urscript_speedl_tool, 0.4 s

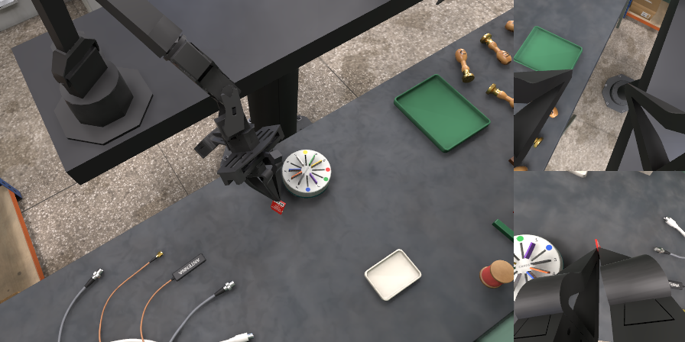R -15 656 290, 34 76 -55, -48 -36 -80, 1. L 294 564 679, -39 79 -47, -70 7 71, 66. Camera 1538, -6 89 46, 100 7 0

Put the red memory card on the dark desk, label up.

speedl(in_tool([-0.049, 0.051, 0.100, -0.24, -0.10, -0.16]), a=5) # right
rq_move(255) # right
speedl(in_tool([0.000, 0.000, 0.000, 0.00, 0.00, 0.00]), a=5) # left
rq_move(0) # left
